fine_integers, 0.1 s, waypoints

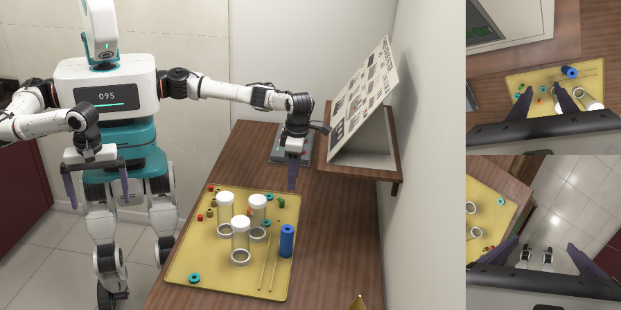R 508 -15 252, 0 0 -100, 0 -100 0, 128. L 459 552 213, -1 0 -100, 91 -42 0, 57. Base. Camera 1506 192 985, -84 14 -53, 17 99 -1
50810,-1499,25224,31407,-11,26,12800,45889,55165,21284,-26491,-16884,131,5657,0,0,0

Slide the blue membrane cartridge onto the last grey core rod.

50803,-1504,25228,31416,-11,8,12800,50656,53368,20085,-26455,-16929,-41,5657,-1,0,-5
